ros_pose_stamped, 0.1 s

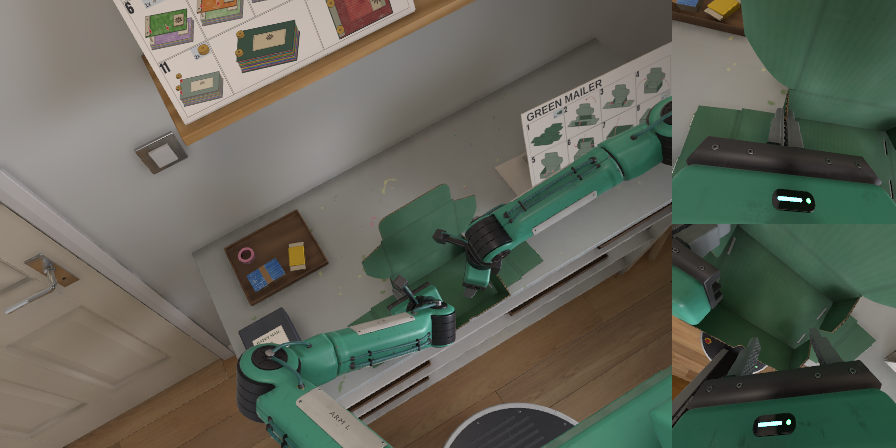R 494 -68 99, 6 4 -100, 73 -69 2, 74. L 563 85 53, 70 2 -71, 3 -100 0, 2. Base. Camera 181 282 1186, 48 -12 -87, -47 -87 -14
right_pose: {position: {x: 0.4944, y: -0.0676, z: 0.0988}, orientation: {x: -0.918, y: -0.395, z: -0.037, w: 0.004}}
right_gripper: {position: 0.0736}
left_pose: {position: {x: 0.5626, y: 0.0850, z: 0.0526}, orientation: {x: -0.924, y: -0.015, z: -0.381, w: 0.006}}
left_gripper: {position: 0.0022}
base: {forward: 0.0000, left: 0.0000, turn_left: 0.000}

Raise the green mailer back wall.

right_pose: {position: {x: 0.4824, y: -0.0657, z: 0.1000}, orientation: {x: -0.883, y: -0.468, z: -0.029, w: 0.002}}
left_pose: {position: {x: 0.5613, y: 0.0852, z: 0.0463}, orientation: {x: -0.928, y: -0.014, z: -0.372, w: 0.006}}
left_gripper: {position: 0.0004}
base: {forward: 0.0000, left: 0.0001, turn_left: 0.000}
